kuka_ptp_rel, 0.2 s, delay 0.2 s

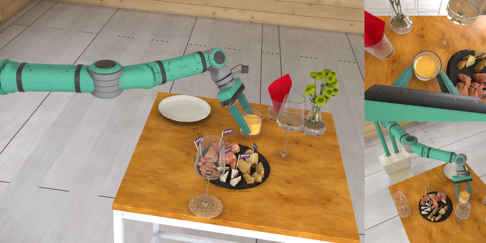R joints -2 91 -91 40 60 -72 -118, 964 237 37, 57 -16 -80, -27 -96 0, 70. Camera 890 -1246 947, -10 84 -53, 99 15 6

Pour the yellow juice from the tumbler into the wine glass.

PTP_REL {A1 -0.05, A2 0.53, A3 0.41, A4 -0.12, A5 0.14, A6 -0.55, A7 -0.41}
GRIP(62.2)
